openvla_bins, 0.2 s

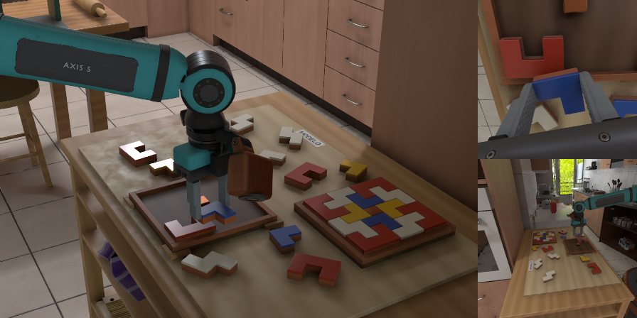R -49 79 1189, 1 89 46, 77 -30 56, 50. Camera 704, 0 -88 -47

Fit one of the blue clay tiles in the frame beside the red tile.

121 123 149 127 146 137 102
